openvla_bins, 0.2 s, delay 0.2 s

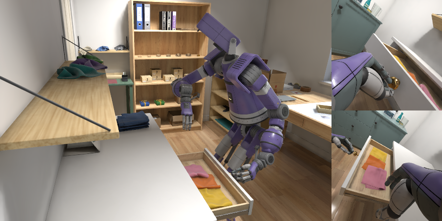R 134 90 1416, -2 94 34, 0 34 -94, 60, tips 15 9 124, 21 84 126, 4 84 125, -13 85 122. L 366 338 1260, -96 24 15, 7 -33 94, 11, tips 15 -32 125, 21 -58 126, 4 -58 126, -13 -59 122. Base. Camera 1460, 2 -94 -33

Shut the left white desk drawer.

128 128 128 128 128 128 158 128 128 128 128 128 128 128 128 128 128 128 128 126 128 127 128 128 128 0 128 126 129 128 128 127 128 130 129 128 128 128 128 128 128
